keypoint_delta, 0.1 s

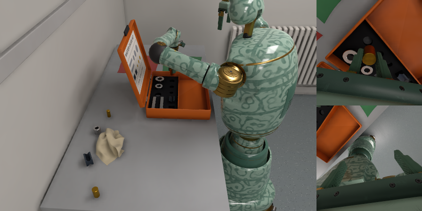R 341 495 1306, 0 100 0, 56 0 83, 110. L 63 748 1268, 0 100 -1, 51 0 -86, 28. Base. Camera 861, -2 62 78, 100 2 0

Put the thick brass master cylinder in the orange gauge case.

R500500499 L500521507487501524516501475 B500500500
